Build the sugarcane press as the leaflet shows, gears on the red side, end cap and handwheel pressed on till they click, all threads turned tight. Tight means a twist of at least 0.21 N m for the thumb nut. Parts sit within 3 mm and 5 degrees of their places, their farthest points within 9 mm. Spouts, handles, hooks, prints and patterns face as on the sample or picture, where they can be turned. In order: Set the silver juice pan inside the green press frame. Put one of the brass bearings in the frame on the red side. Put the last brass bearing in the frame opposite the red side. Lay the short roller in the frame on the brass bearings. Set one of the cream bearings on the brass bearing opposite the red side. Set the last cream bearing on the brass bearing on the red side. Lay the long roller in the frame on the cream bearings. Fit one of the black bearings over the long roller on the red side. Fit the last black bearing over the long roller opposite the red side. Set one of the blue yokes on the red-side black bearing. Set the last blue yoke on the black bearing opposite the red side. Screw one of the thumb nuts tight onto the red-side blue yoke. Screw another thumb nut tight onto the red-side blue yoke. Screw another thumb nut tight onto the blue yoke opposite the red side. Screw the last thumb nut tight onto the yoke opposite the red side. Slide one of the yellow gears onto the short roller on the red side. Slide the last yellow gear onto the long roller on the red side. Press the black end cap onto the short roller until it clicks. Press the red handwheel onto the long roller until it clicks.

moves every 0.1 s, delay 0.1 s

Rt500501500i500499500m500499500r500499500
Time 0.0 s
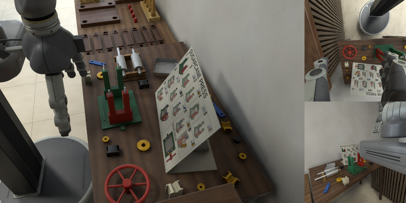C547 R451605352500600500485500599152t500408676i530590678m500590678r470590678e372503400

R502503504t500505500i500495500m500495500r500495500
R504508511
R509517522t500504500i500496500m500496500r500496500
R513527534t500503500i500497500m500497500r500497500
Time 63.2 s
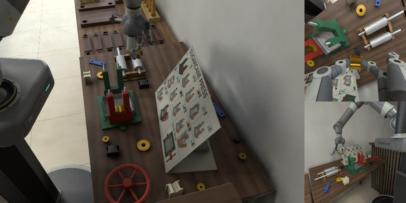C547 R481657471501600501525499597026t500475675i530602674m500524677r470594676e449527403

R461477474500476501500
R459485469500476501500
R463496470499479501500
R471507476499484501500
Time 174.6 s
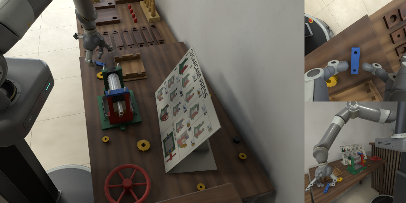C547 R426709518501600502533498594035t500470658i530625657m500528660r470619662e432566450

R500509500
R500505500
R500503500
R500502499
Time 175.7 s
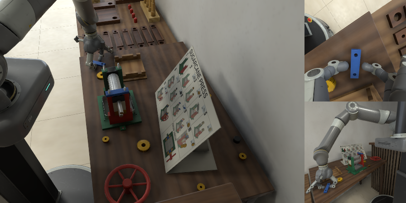C547 R426712518501600502533498594032t500471658i530625657m500527660r470619662e432570451

Rt500503500m500495500
Rt500503500m500495500
Rm500495500
Rt500503500m500499500
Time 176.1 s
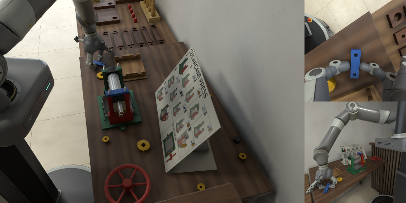C547 R426712518501600502533498594024t500474658i530625657m500522660r470619662e432570451

Rt500504500m500501500
Rt500502499i500499501m500494497r500505495
Rt500508496i500494505m500483491r500502498
Rt500514492i500493506m500473484r500498501
Rt500516491i500493506m500473483r500495504
R500500499t500517491i500492506m500473484r500494505
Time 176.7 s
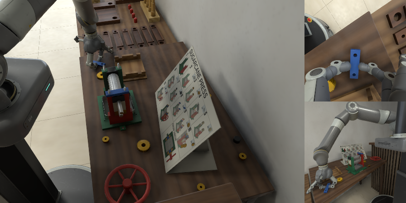C547 R426712518501600502533498594018t500477657i530620661m500518659r470617663e432570451

R500497498i500492506r500494505
R500494497i500492506r500494504
R502488496500499500500i500492505r500494504
R505482492500498500500i500492505
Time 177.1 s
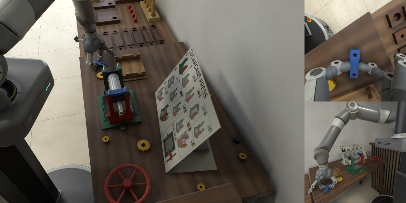C547 R426711518501600502533497594017t500477657i530612667m500517660r470611668e432568451

R511473484499496500500e514475483
R515464477499493501500i500493504r500503498e519468476
R519461472500491501500
R520461469500490500500
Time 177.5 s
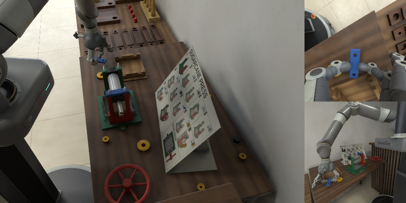C547 R430700511501600502526497596017t500477657i530604672m500517660r470604673e436557444

R520462467499490500500
R520462467499490500500i500498501
R521463467499489500500
R521463467499489501500
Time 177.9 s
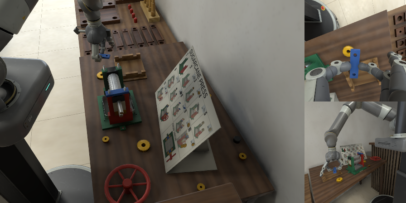C547 R437686499501600503513497599017t500477657i530600674m500517660r470605672e442541429

R521463467499489501500
R522464466499489500500
R521466464499489500500
R519470461499490500500
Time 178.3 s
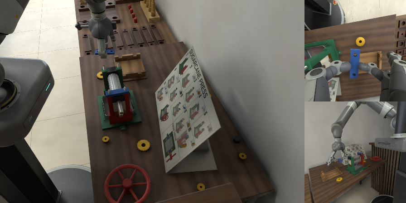C547 R446670484500600503496497600017t500477657i530599675m500517660r470605672e445528411

R518477456499491501500
R516485454499491501500
R512495459499493500500
R507502468499495500500
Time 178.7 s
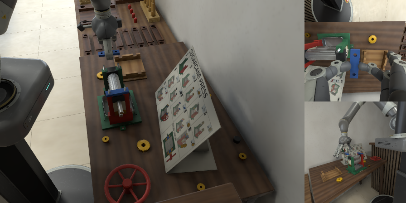C547 R455657464500600503479497598017t500477657i530599675m500517660r470605672e444518393

R503506481
R502506491500499500500
R501504497
hold
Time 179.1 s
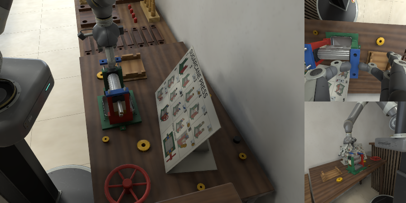C547 R457659454499600503474497597017t500477657i530599675m500517660r470605672e444516388

R500500500
hold
hold
hold
R500504500499500500500
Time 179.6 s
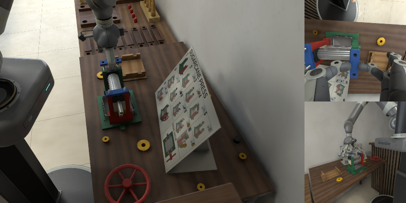C547 R458660454500600503474497597017t500477657i530599675m500517660r470605672e444516388

R500508500
R500508500
R500504500
R499501499
